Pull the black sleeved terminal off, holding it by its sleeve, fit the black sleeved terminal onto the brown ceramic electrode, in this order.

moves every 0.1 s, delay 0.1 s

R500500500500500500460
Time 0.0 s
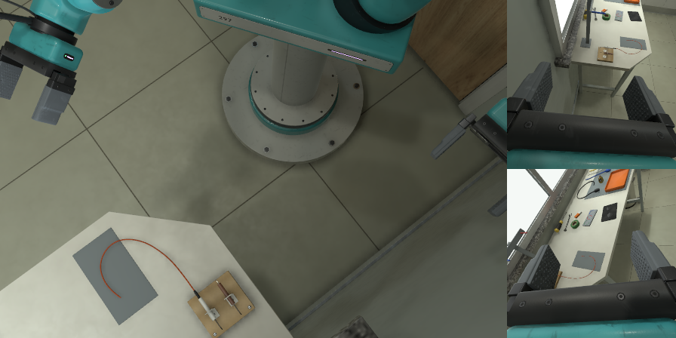C579 R409663304458524412417529548094 L563658274429532437436510576094

R506504494503498502460
R515511484507495506460
R526518474511492510460
R533523467514490513460
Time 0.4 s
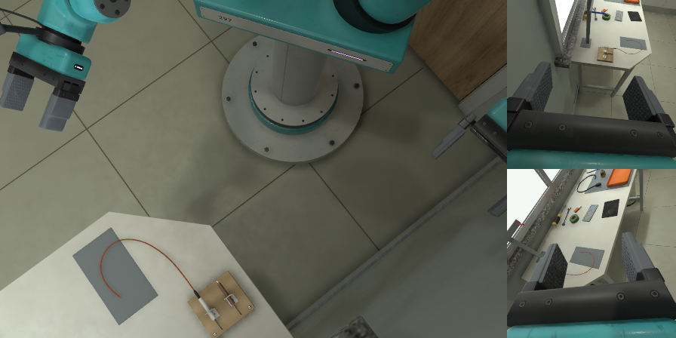C579 R414666299461527412413521545068 L563658274429532437436510576094

R537526463515489515463
R537528463516489515500
R538528464516488515500
R538529464516488515500
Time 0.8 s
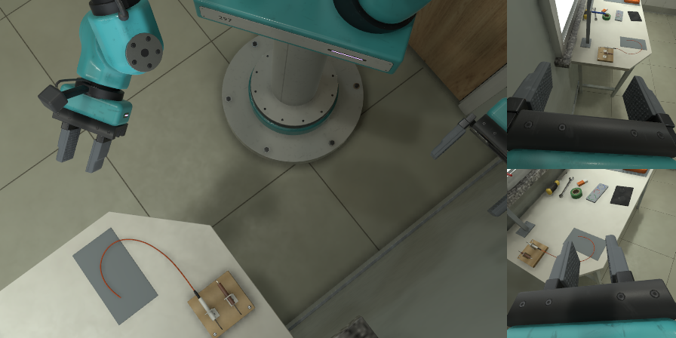C579 R429677283467540414406491532032 L563658274430532437436510576094

R537530465516488515500
R536530466517488515500
R536531466517488515500
R536532466516488515500
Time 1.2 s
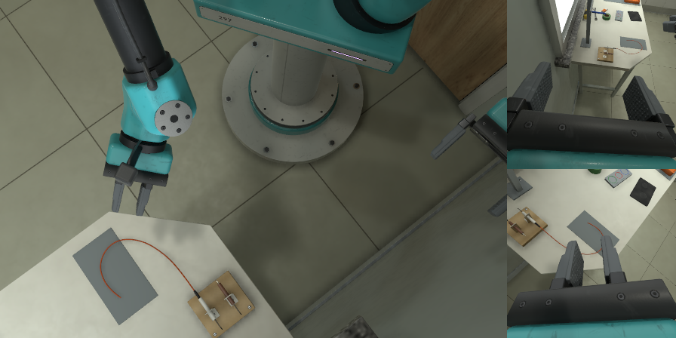C579 R446690268471553421407464510026 L563658274430532437436510576094

R534533468516489515500
R534534468516488515500
R531536469516488515500
R530539469517488515500
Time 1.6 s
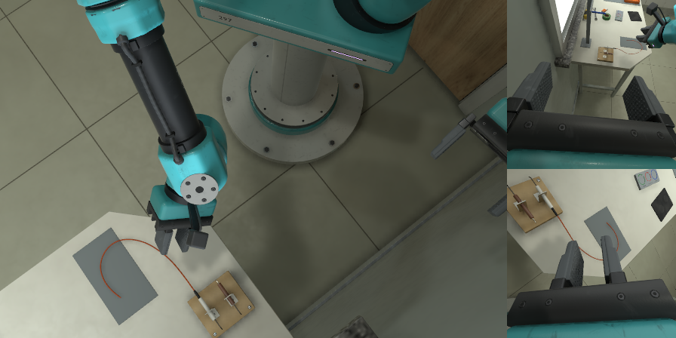C579 R461705254471565430418445484026 L563658274430532437436510576094

R525539472516489514500
R517537477513490512500
R508530484510492509500
R502520491506495506500
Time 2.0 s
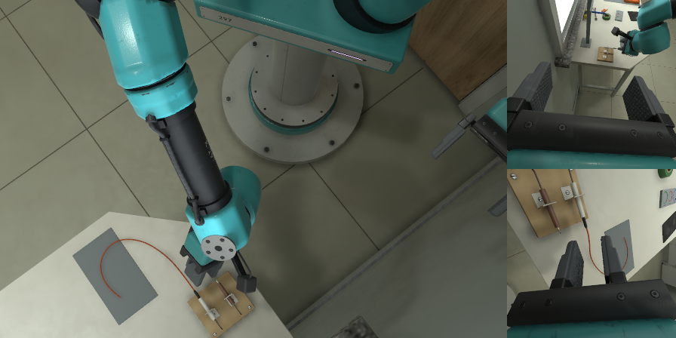C579 R470721242467573440434437459026 L563658274430532437436510576094

R499510497503497503500
hold
hold
R499501499500500500494
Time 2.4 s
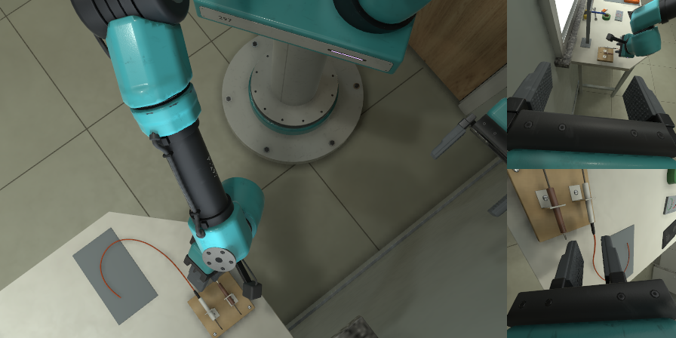C579 R470725241466574442439436454026 L563658274429532437436510576094

R495505497
R491510495
R488514492
R488516491
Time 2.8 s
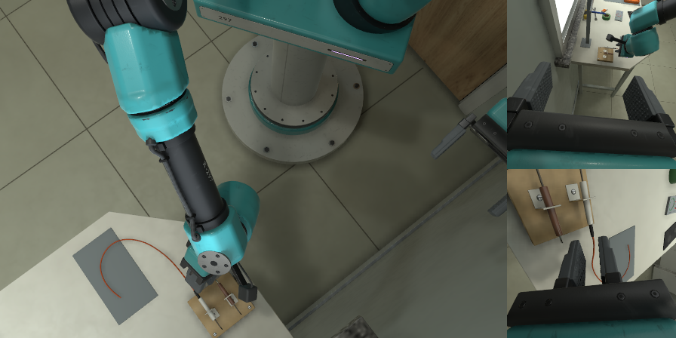C579 R468728239466574442439436454020 L563658274429532437436510576094

R491514492
R493511493
R495508495
R497505497
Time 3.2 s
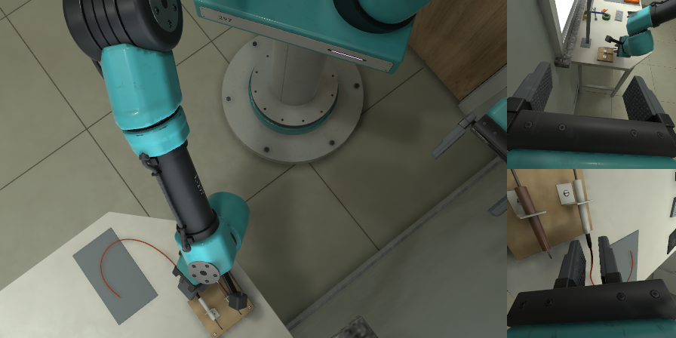C579 R464734236466574442439436454020 L563658274429532437436510576094

hold
hold
R500500500500500500480
hold
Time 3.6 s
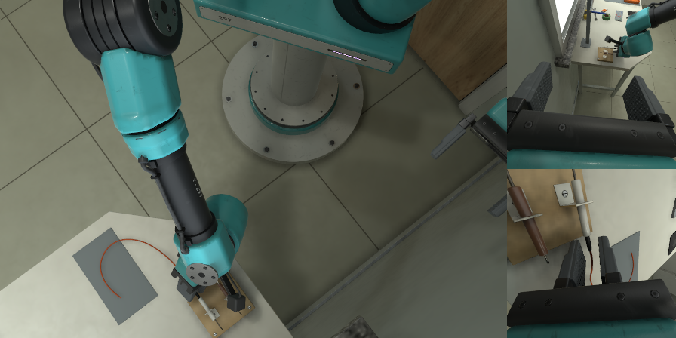C579 R463734235466574442439436454020 L563658274429532437436510576094

hold
hold
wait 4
R499500502
R497500504
